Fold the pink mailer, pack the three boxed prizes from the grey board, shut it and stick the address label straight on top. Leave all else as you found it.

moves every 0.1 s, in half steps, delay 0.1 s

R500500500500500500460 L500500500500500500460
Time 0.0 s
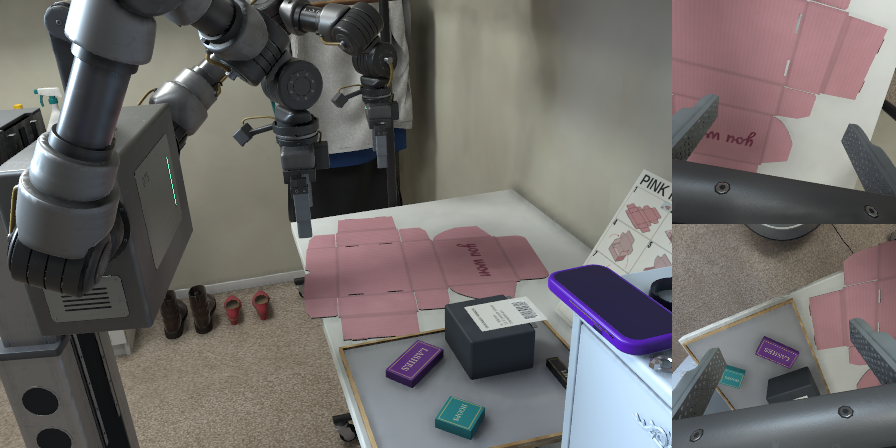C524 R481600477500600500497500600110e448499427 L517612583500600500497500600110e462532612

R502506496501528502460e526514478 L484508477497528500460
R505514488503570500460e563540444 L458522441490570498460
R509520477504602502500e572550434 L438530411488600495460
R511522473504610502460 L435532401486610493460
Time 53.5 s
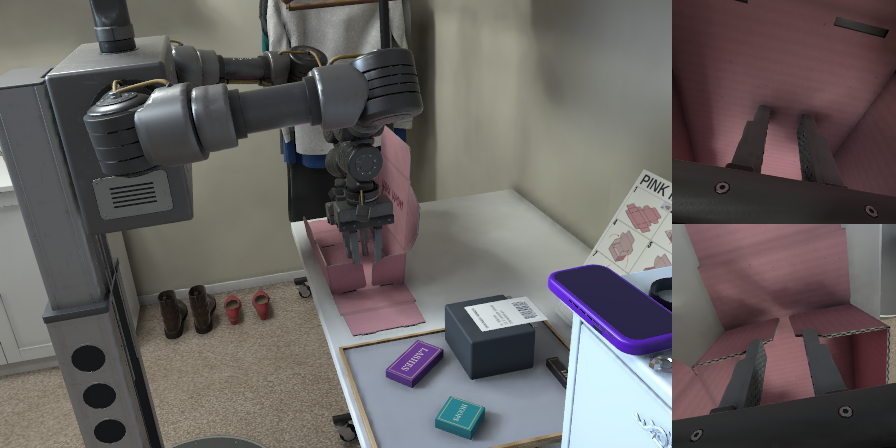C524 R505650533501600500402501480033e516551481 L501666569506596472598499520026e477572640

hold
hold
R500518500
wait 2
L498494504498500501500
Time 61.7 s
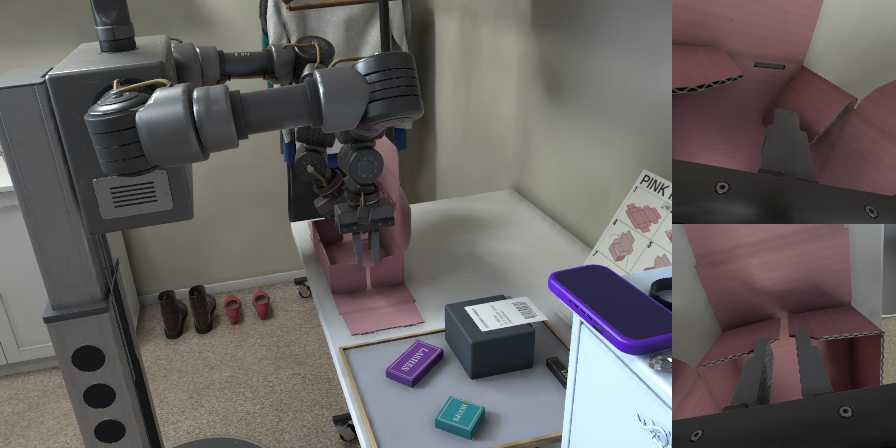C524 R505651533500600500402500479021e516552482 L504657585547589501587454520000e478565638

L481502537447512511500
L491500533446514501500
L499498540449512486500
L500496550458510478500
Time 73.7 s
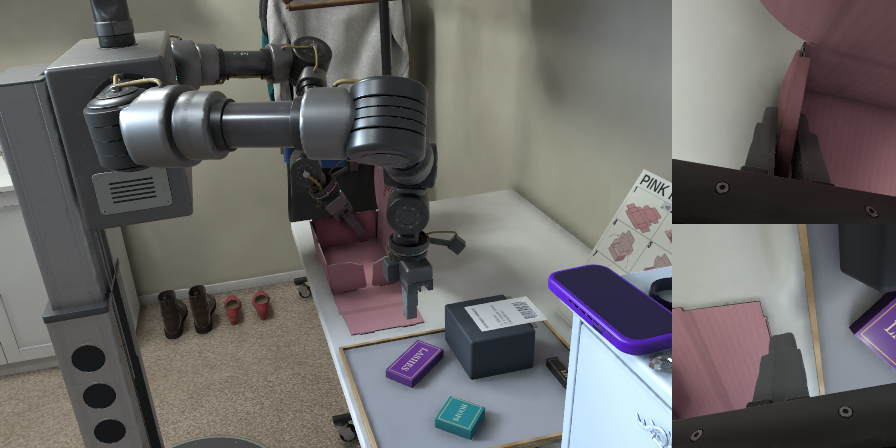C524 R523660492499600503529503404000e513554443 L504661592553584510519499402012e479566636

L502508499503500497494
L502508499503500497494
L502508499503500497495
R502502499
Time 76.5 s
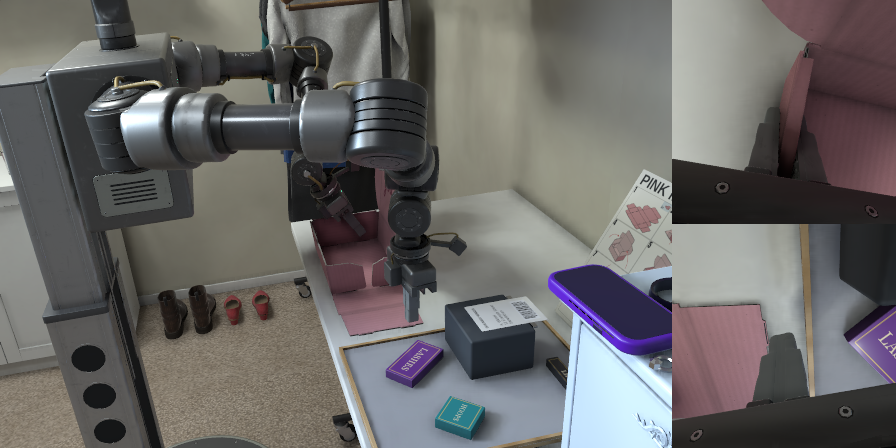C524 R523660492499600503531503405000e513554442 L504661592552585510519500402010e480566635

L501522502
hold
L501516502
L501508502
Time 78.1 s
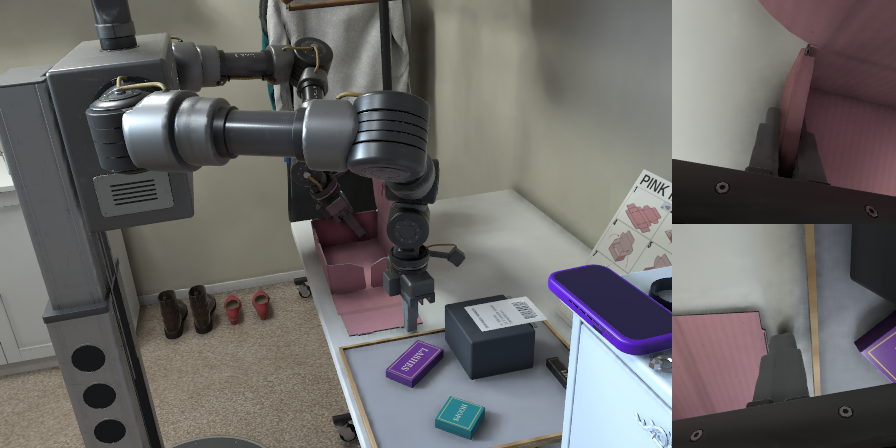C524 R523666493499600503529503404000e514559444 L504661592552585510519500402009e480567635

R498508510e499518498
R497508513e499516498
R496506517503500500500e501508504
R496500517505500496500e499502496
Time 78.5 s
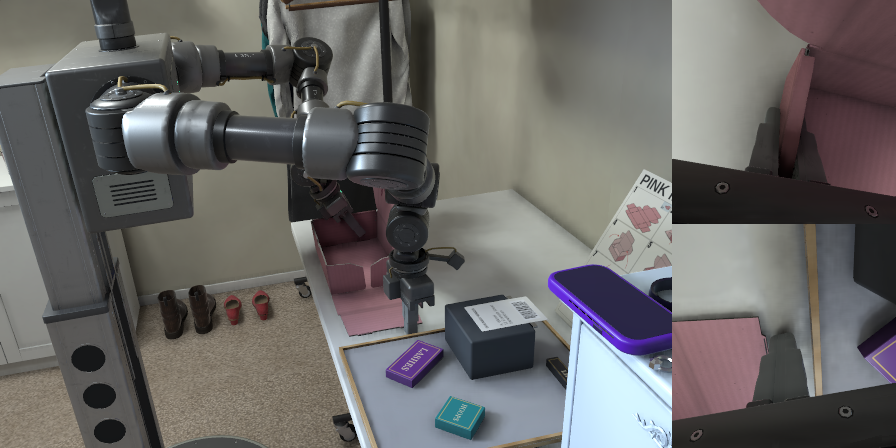C524 R523667493499600502529502404000e513562444 L504661591552585510518500402009e480567635

R496492514507500489500 L503504503
R498488510510500478500
R500484506514498467500 L503504500500498494500
R498486504515498462500
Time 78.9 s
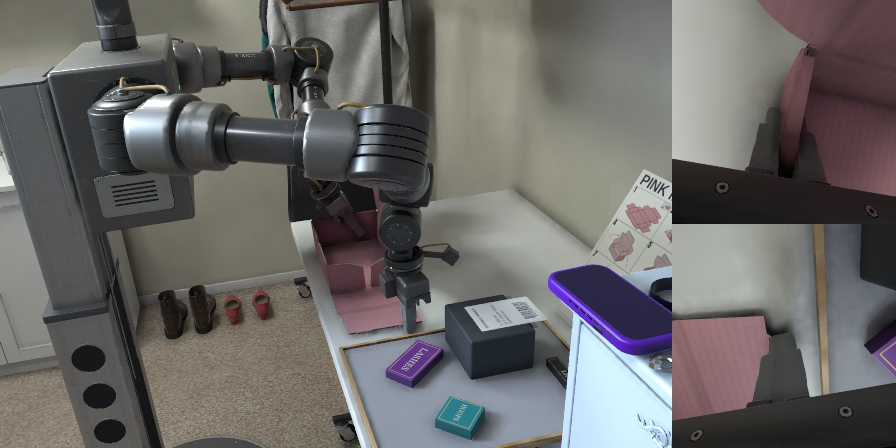C524 R523666495510599506529502404000e512562439 L504661592552585510518500402009e480567636

R498488507514502464500
R498490507511514475500
R496494508506524485500
R498496507503526487500
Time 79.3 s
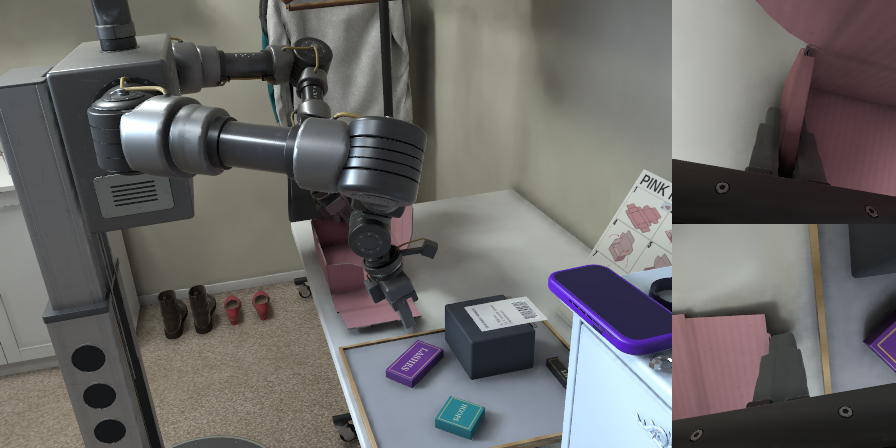C524 R522664495532594511524503403000e511564437 L504661592552585510518500402009e479567636

R498494507504522486500
R496478508506512482500
R495460512505504481500
R495442525503500482500e514464551
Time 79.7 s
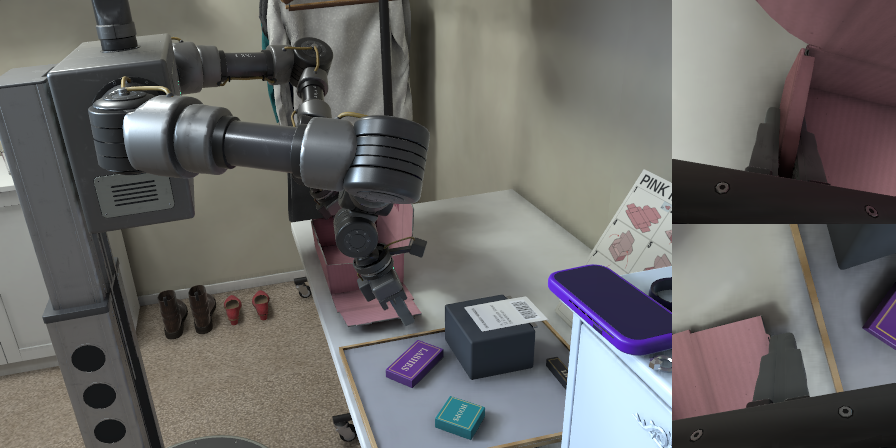C524 R522661495543590508512503401000e513564442 L504661592552585510518500402009e480567636

R494436539503500485500e517452577
R493438553505496488500e518450587
R491448560507494489500e512458579 L504504499
R489464562509488495500
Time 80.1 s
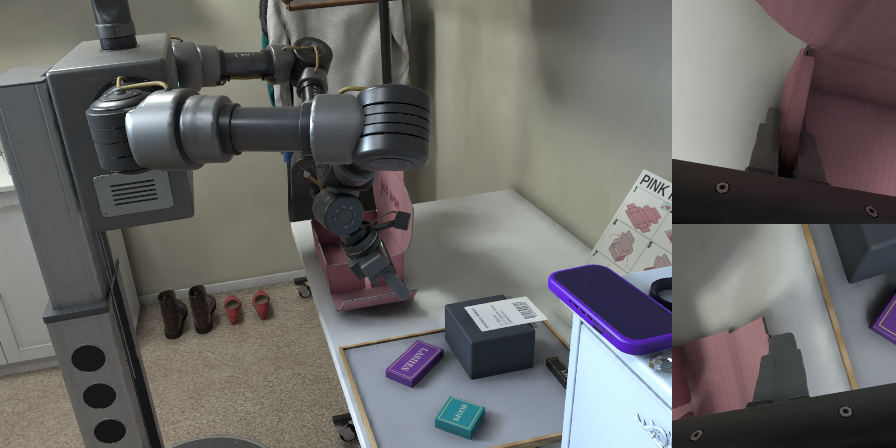C524 R521649503552585510514504401000e516555457 L503662592551585510518500402009e480567636

R491482560513484500512
R493528535517482504500
R498560507519482505500
R504562492521482503500
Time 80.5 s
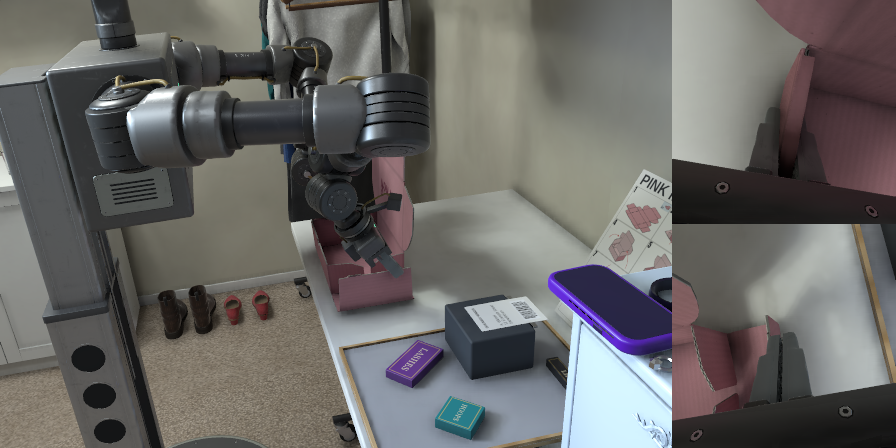C524 R519649513550583523524512404012e514564446 L504661592551585510518500402009e480567636

R506516500523484502500
R503472519523484502514
R498454538521486503500
R496464551518488503512e496494485
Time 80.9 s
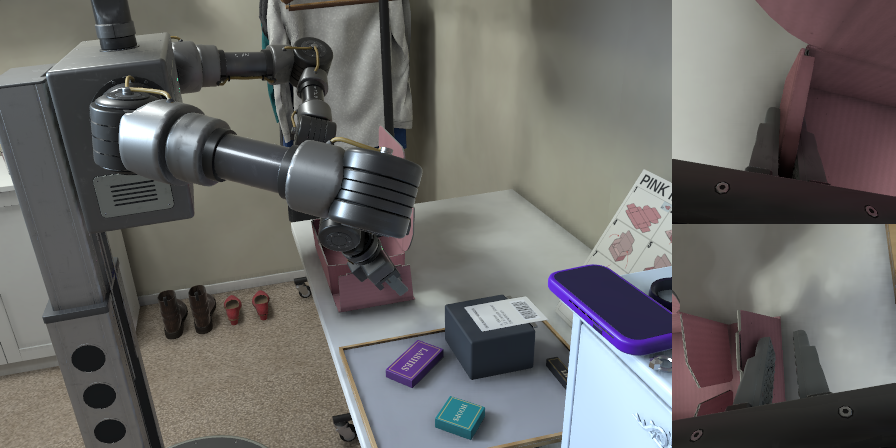C524 R520651513546580539533526409025e506571427 L504661591552585510519500402009e480567635

R495476556518488503500e501500502
R493486560518488503511e501516507
R493496566518488503500e502528514
R489504564515492503500e504534523
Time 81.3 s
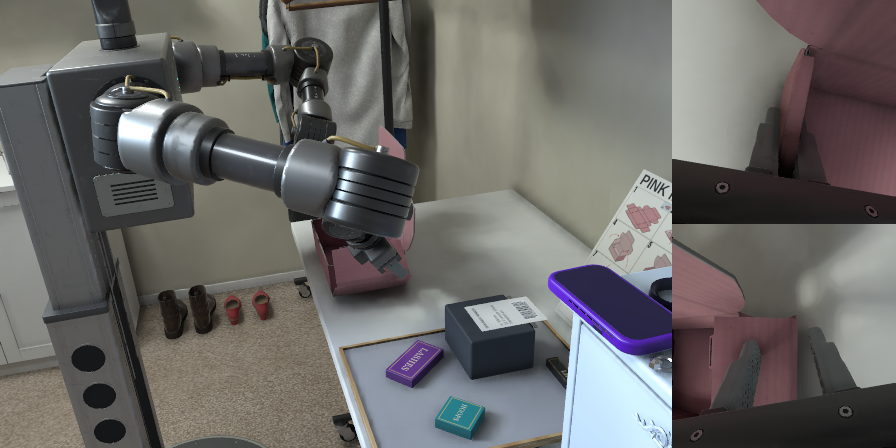C524 R519647525540575552539537416047e507573429 L504661592551585510519500402009e480567635

R486510548511504504500
R480514532509514505500
R478516524508518506500
R478514521505518503503
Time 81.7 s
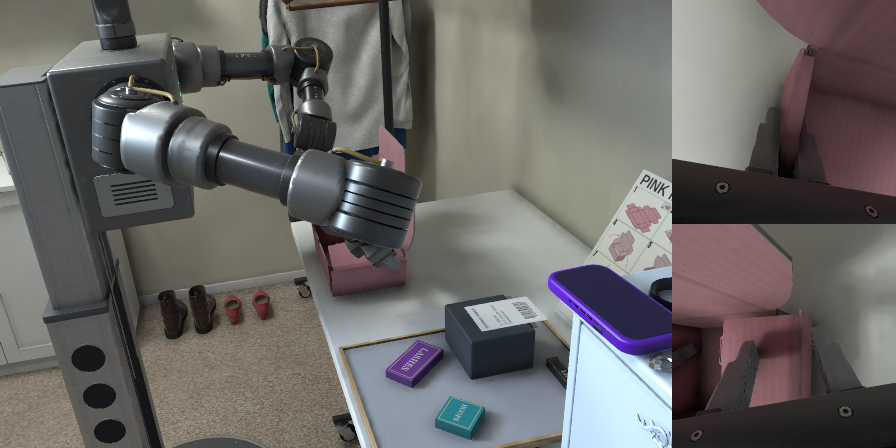C524 R517648533540572557537544418047e507577433 L504661592551585510519500402009e480567635

R484510521498512501500
R490508519490506501487
R496508514476506499500
R498508507466510497500
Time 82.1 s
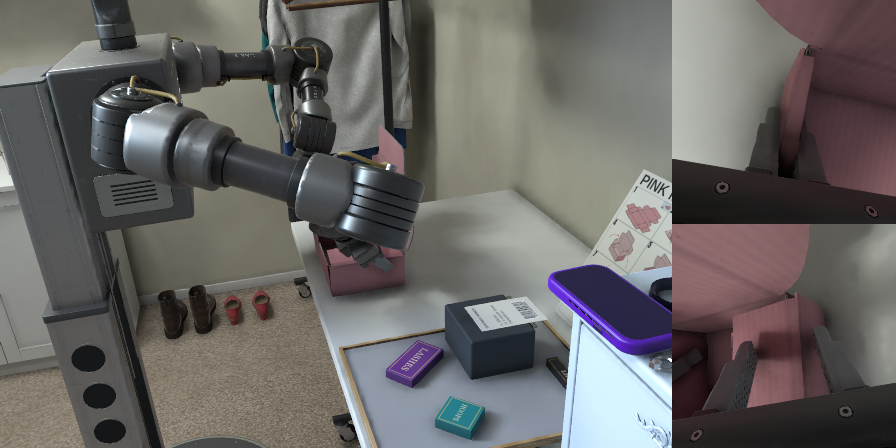C524 R514650537544572553529545415051e510580441 L504661591552585510519500402009e480567636

R501510504461512494500
R503514503460512492500e512432691
R504520502457512492500e490436694
R504528499460514492493e472446681
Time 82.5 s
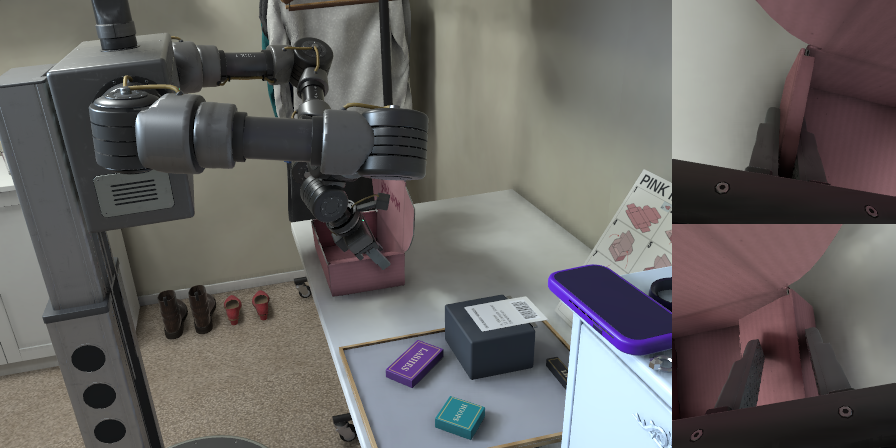C524 R513652538549582529523520405038e516564482 L504662592551585510519500402009e480567635

R507540496465512493494e467474640 L504502502
R507546496475508495490e470496595
R506530492489504499468e488504536
R505510488504500502500e506498485
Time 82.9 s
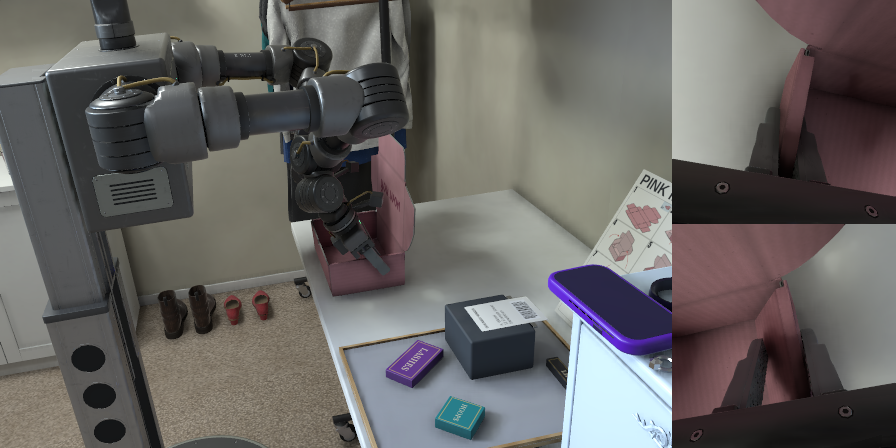C524 R514659538555583508517498402031e511560502 L503662592551585510519500402009e480567635

R503498487517496504500
R504494486517496504500
R504492492
R503494495
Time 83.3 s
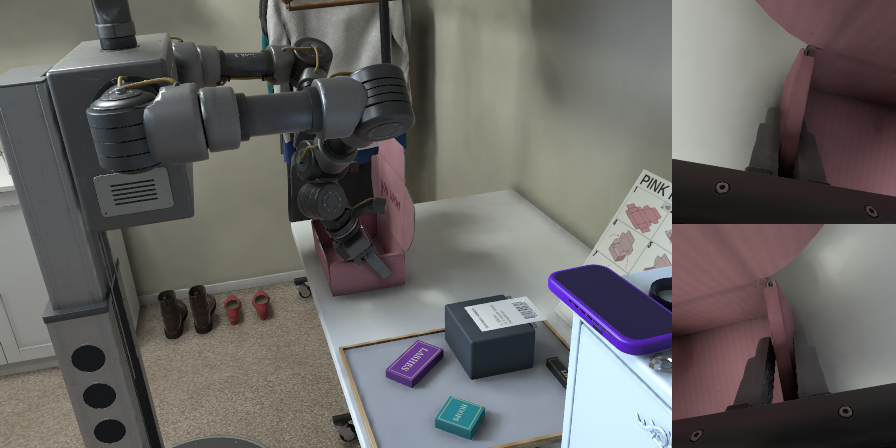C524 R515658536552583518519509402015e514559492 L504661591552585510519500402009e480567635

hold
R502500499497500500500
R502502499489502499500
R502504499482504497500
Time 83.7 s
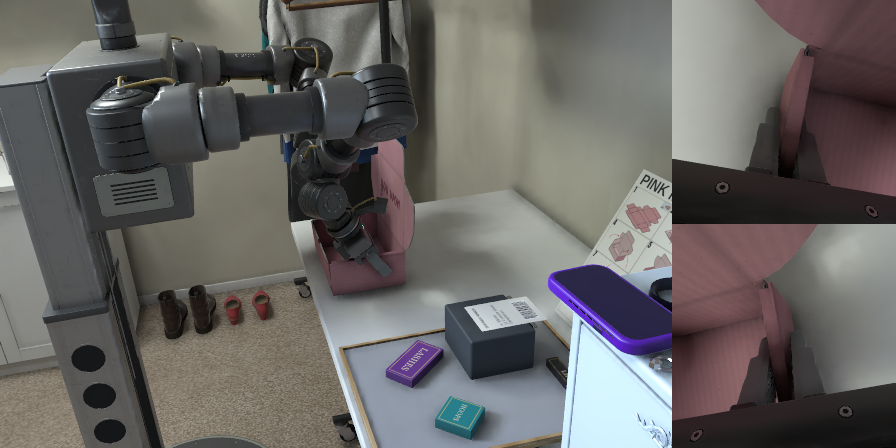C524 R515657536552583517519508402013e514559493 L504661591552585509519499402009e480567635

R500502500485504497500
hold
hold
hold
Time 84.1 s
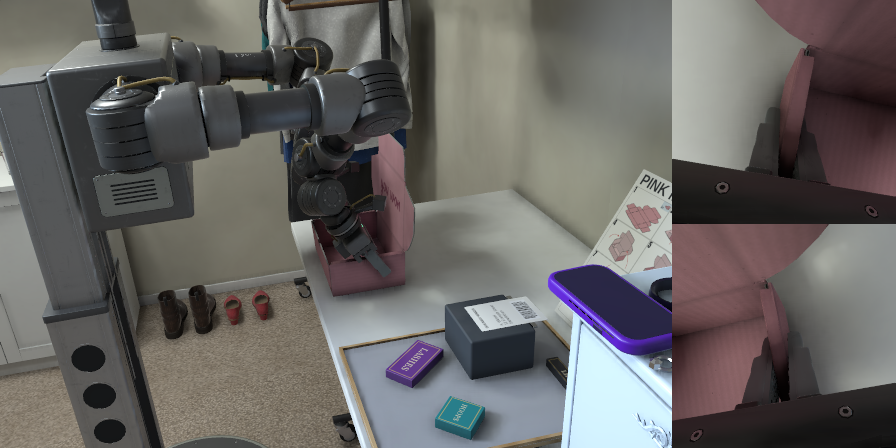C524 R515658535554584510518500402009e512559499 L504661592552585510519500402009e480567635

R501502502500500500497
hold
hold
R500500500500502500509
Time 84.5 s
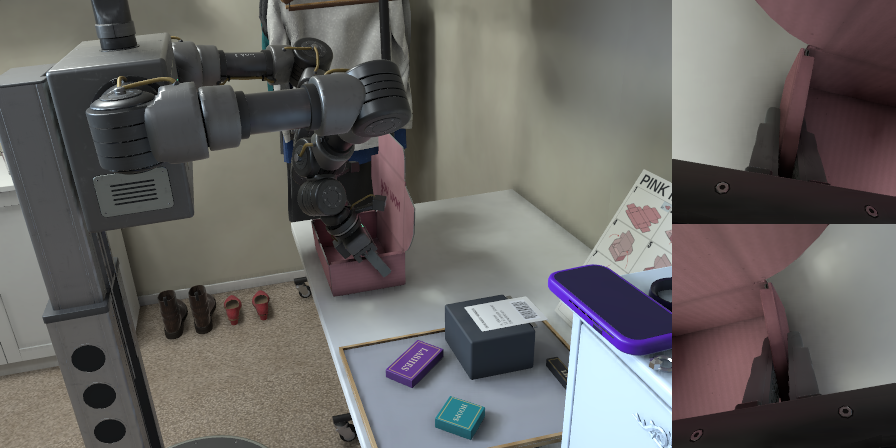C524 R515658535554584510518500402009e512559499 L504661592552585510519500402009e480567635

R500504500
R501510502
R501518502
R500524500
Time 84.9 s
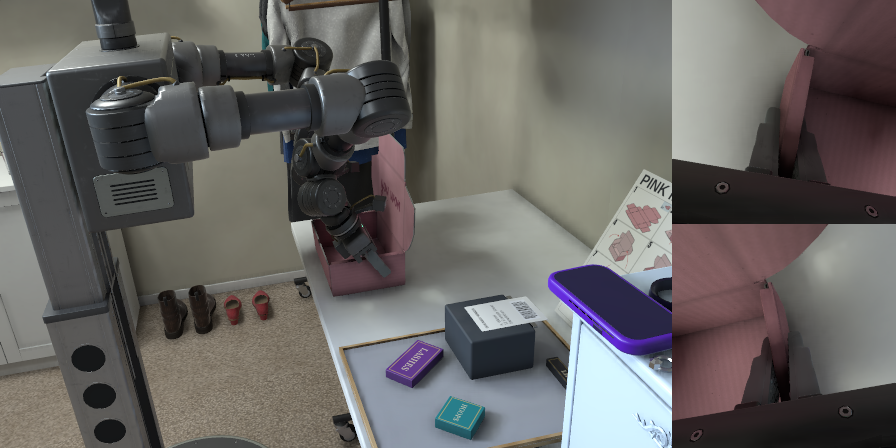C524 R515658535554584509517500402010e512560499 L504662592551585510519500402009e480567636

R500526500500500500500
R500524500
R500520500
R502520499
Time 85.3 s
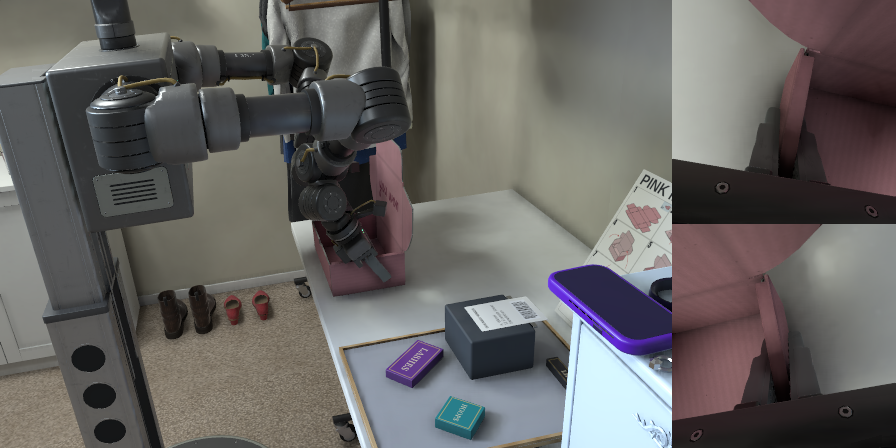C524 R515661535552585510518500402010e513562497 L504662592551585510519500402009e480567635

R503520500
hold
R503516500
R504508499
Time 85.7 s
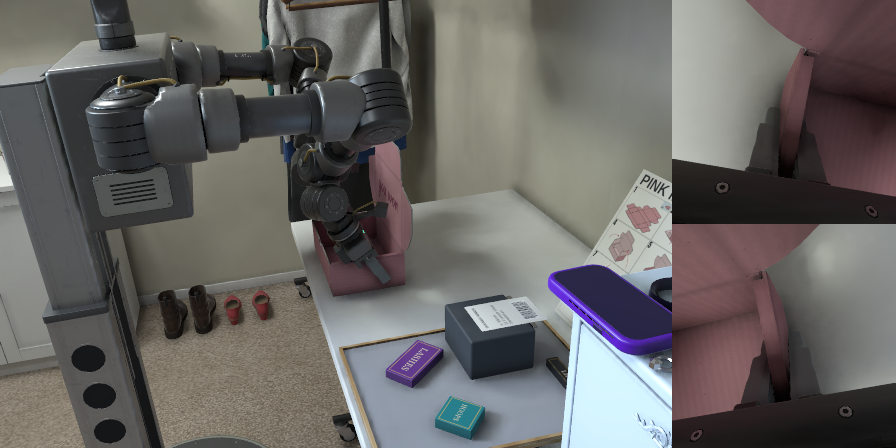C524 R514662535551586509518500402010e513562497 L503662592551585510519500402009e480567635

R504502499502502493490
hold
hold
hold
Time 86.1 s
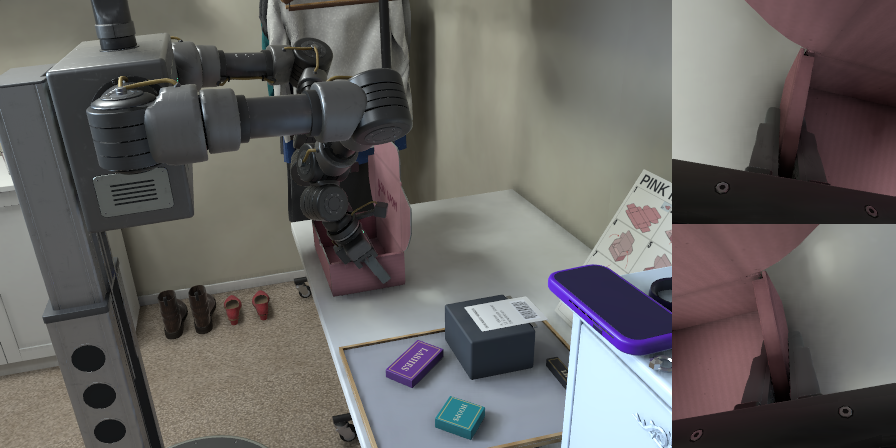C524 R514661535551585510518500402009e513562497 L504661592552585510519500402009e480567635

R504504502
hold
hold
R504498502 L506498500502502496500
R507494502 L513494500
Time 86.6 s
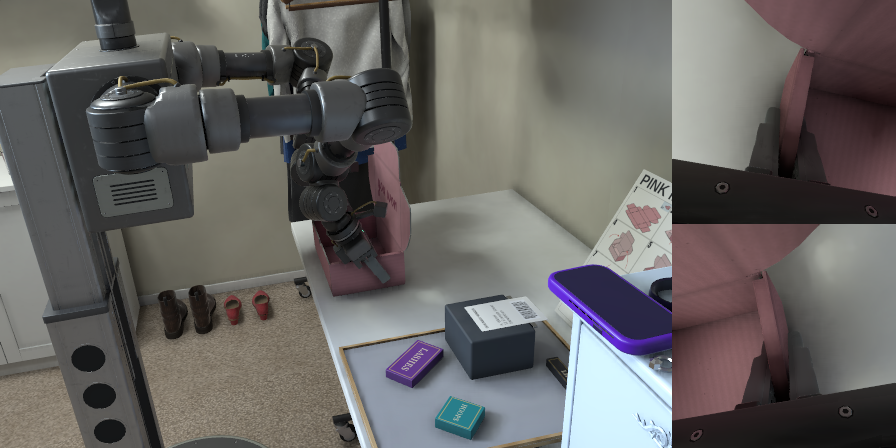C524 R514661535552585509517500402009e513562498 L504661592552585510519500402009e480567635

R522492505 L525494502500502497500
R535496507500498497500 L535496504
R542498509 L539498506
R543500511e510504471 L539500506500498500500
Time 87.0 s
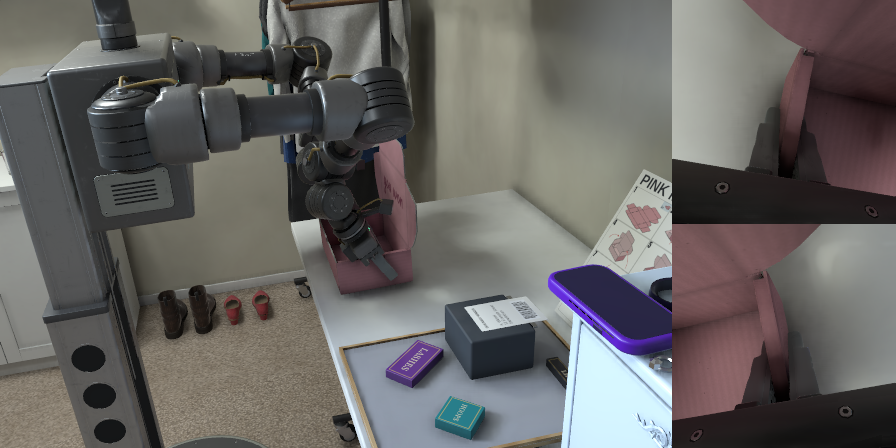C524 R520660536553584510518500402009e513561495 L510660593554584510518500402009e479566638

R545498510500498500500e509510464 L542500506
R545498510e509510467 L542500506
R545500510 L542498506500498500500
R542500509502500499521 L538498508500498500521
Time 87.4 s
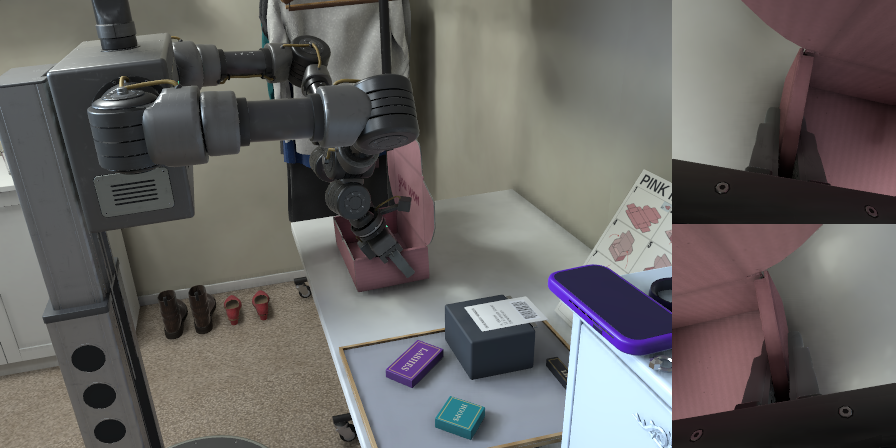C524 R529660538553584510519500402009e515562489 L518660594554584510519500402009e478566639

R526498507 L524498503
L508500501
R502500499
hold
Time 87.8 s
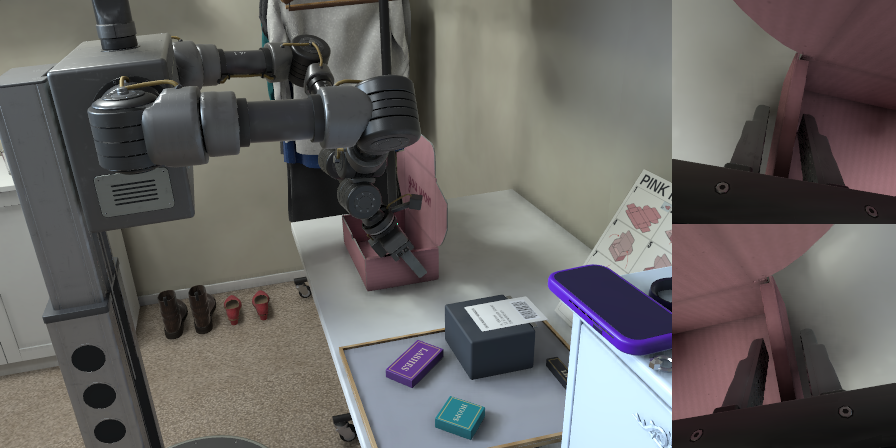C524 R533660539554584511519500402030e515562487 L522660595553584511519500402030e478565639

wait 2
L500500500
R494494500 L496494498e505488496
R478468495500500506500 L472458495498500507500
R458438491498500510500 L447422493497500513500
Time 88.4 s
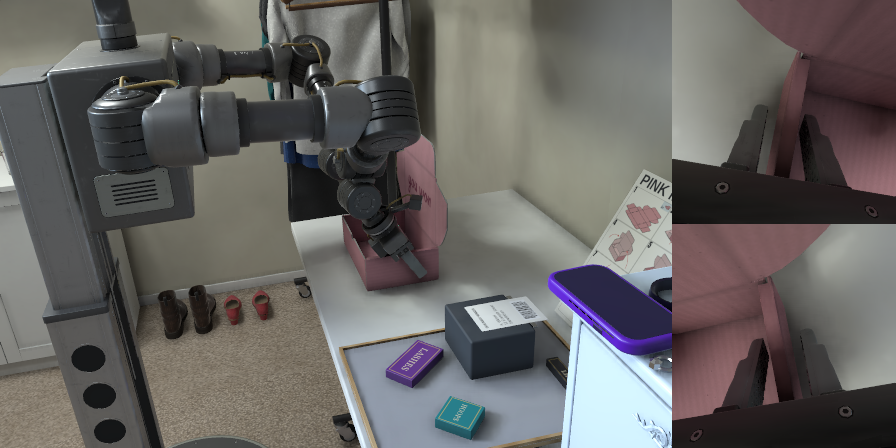C524 R532659539553584511519500402030e515561487 L521660595553584511519500402030e479562639

R446420488497500513500 L435406510494500515500
R446418483496500514510 L436416536493500516500
R467426452492500525500 L444436573490500519500
R491438418491500536500e507432390 L450450599488502520500e403456621
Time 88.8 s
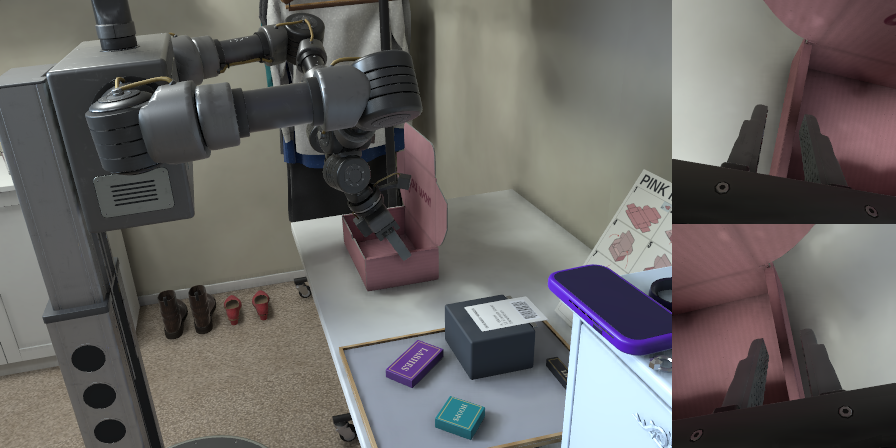C524 R522644535546589509520500402030e516547483 L509643598544589507519498402030e472549650

R518462394495502531500 L455458611487502519500e384466626
R537482385499504517500 L460460604486502517500e380474612
R549496388502514509500 L472474566
R557498397504528507500 L489488527497500505500
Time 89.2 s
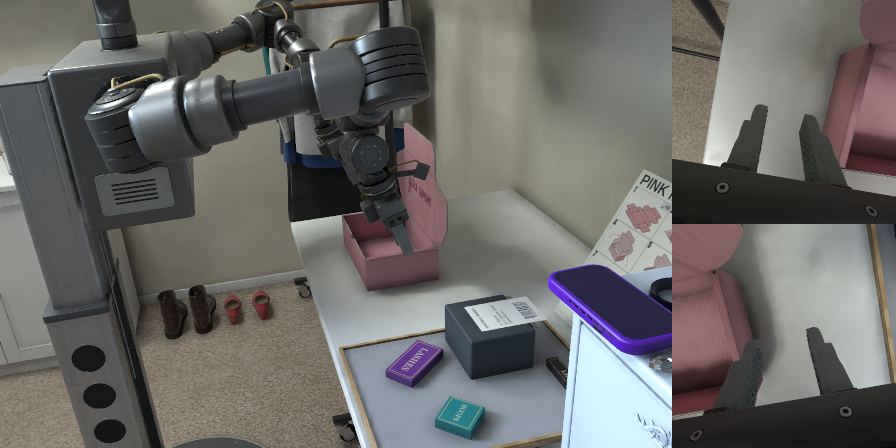C524 R525638518531595506518500402040e516541463 L501635617534594499518492402030e455544668

R566502405506544510500
R575504409507558512500
R574502414507564512500
R572500418505566512500
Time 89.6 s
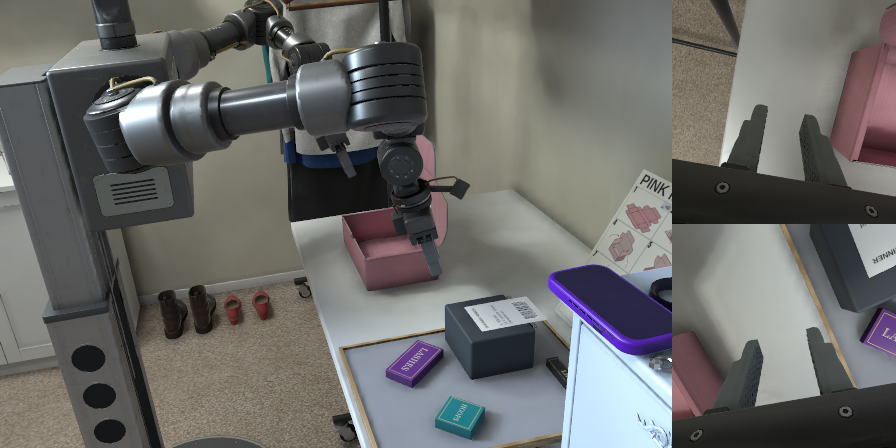C524 R538638498525597502491505401040e513543443 L500634620532595498518491402030e451543671

R571498420503566510500e492504475
R574498420503566510500e497502490 L498500501
R574500417502566509500
R574502417501566507500
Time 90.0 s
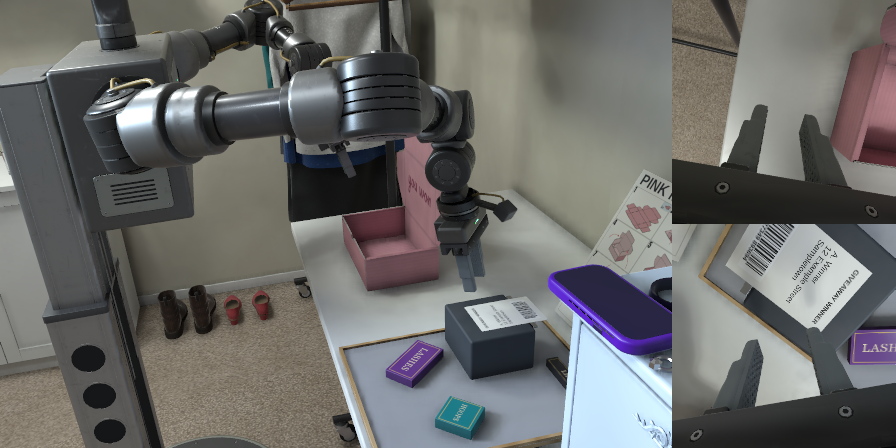C524 R554638480516599495443505418040e511545438 L500634621532595498518491402030e451543671

R574502417498568504500
R572498421497566503500
R571500422495564504500
R568504425495562504500
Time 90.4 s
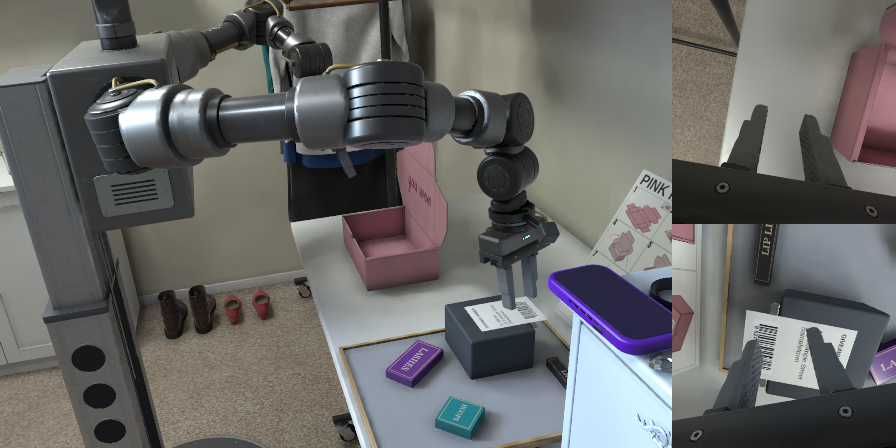C524 R568638463508599489412502453040e513549444 L500634620532595498518492402030e451543671

R555532441496548501500e520548585
R536562459496530498500e513568578
R517554480496512498500e507558549
R505528493497504500500e503530526
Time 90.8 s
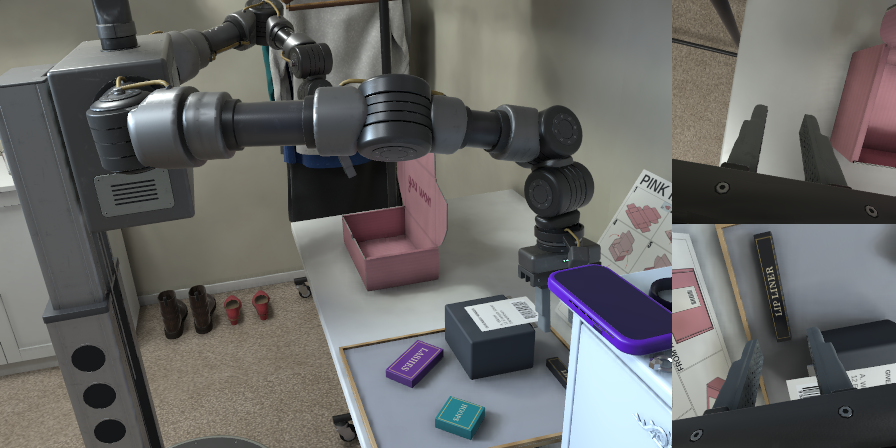C524 R578645452503599486402500481040e516560459 L500634621532595498518492402030e451543671

Re498508507
hold
hold
hold
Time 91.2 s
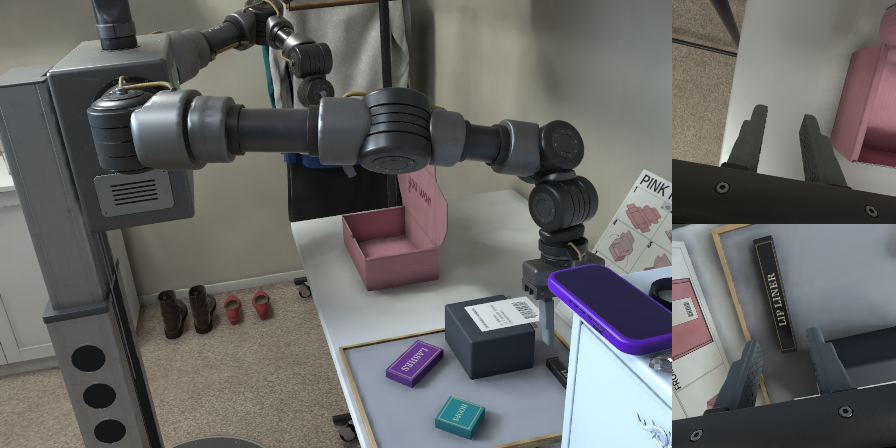C524 R578647452503599485402500481040e516561460 L500634621532595498518492402030e451543671

hold
L497500503
hold
R500498500
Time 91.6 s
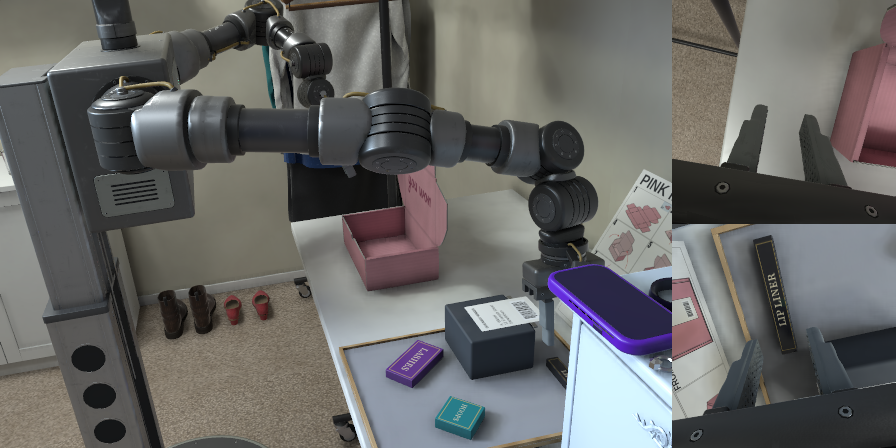C524 R578647452503599485402500481040e516561460 L500634621532595498518492402030e450543671

hold
L500498500
hold
R500518497500500500497
R504558492
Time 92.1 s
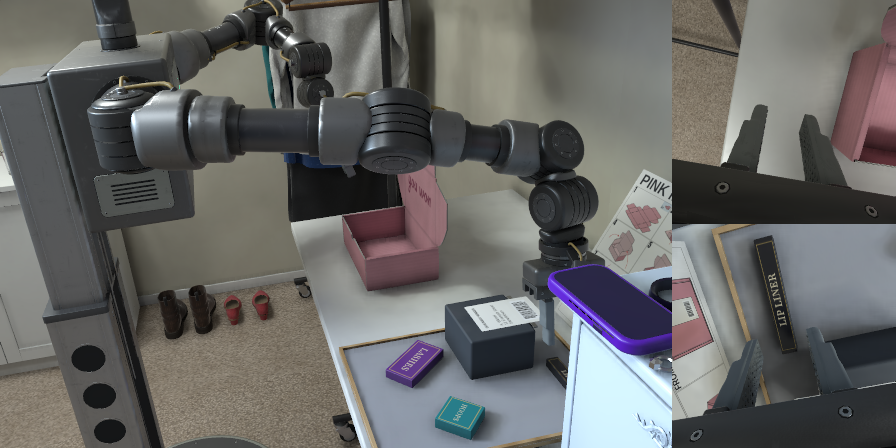C524 R578647452503599485402500481040e517562461 L500634621532595498518492402030e450543671

R505586488
R507580489
R506552492
R502524496
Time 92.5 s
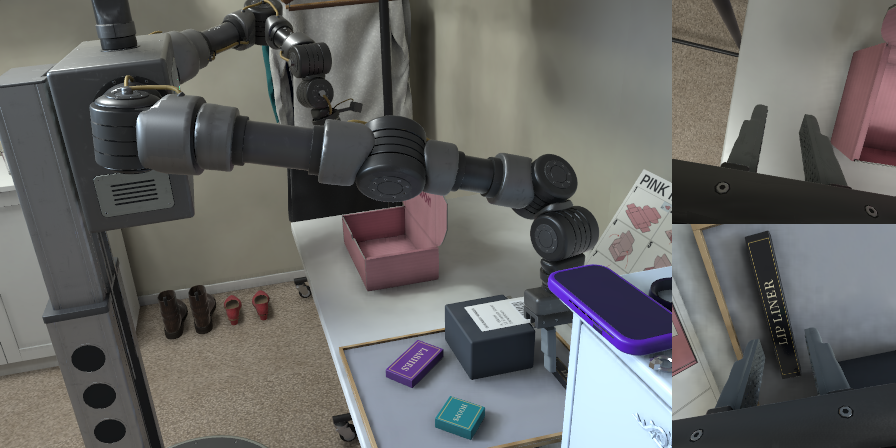C524 R579662450502599485402499481037e515577468 L500634621532595498518492402030e450543671

R500506500500500497475
hold
R502500499500500500500
hold
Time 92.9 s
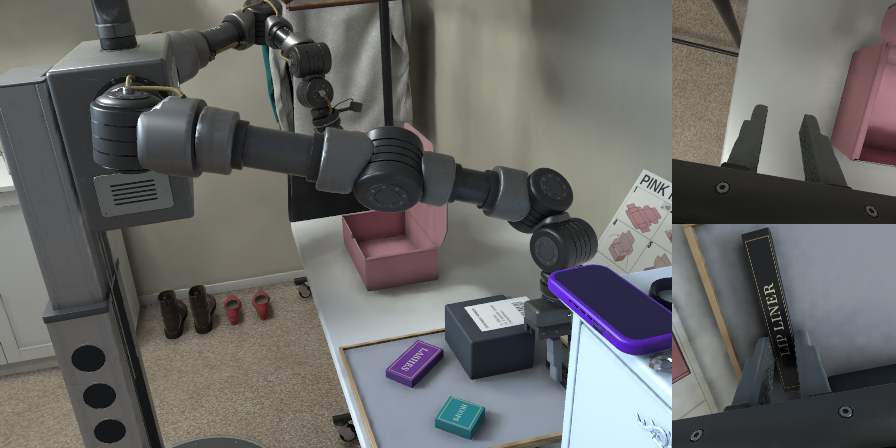C524 R579663450503599485402501481019e515578468 L499634621532595498518492402030e450543671

R500486500
R500458503500500500492
R500424506
R497398505
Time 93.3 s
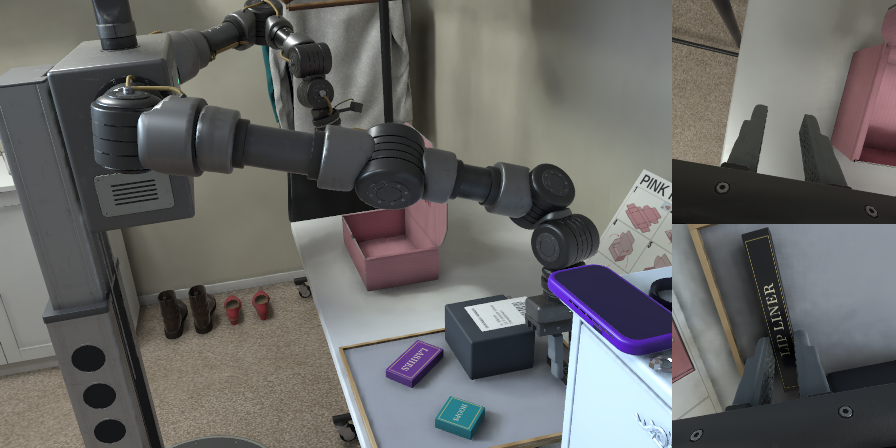C524 R579658450503599485402500481019e516572466 L500634621532595498518492402030e450543671

R485394510501494502500
R472406523503482503500
R458432538503468503500e487414407
R443464553503458503500e482436416
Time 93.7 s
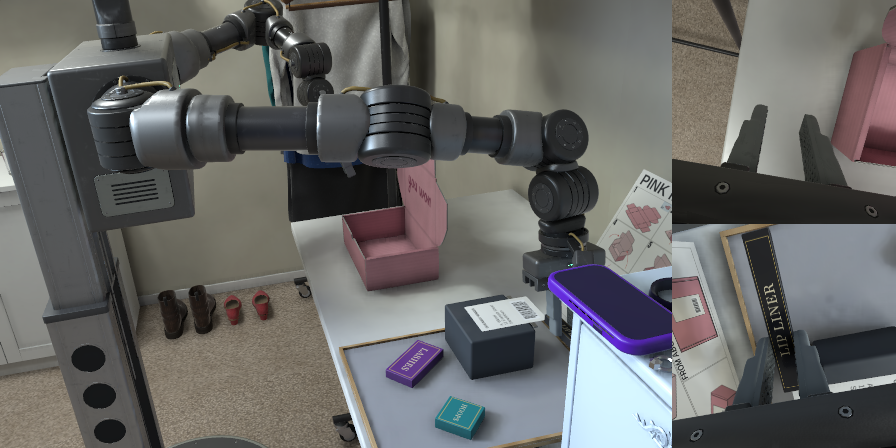C524 R576639453504599486404500473019e515553451 L500634621532595498518491402030e450543671

R432488562503450503500e480454430
R423500573505442503500e483462449
R412504582505434503500e486466465
R406506587504432505500
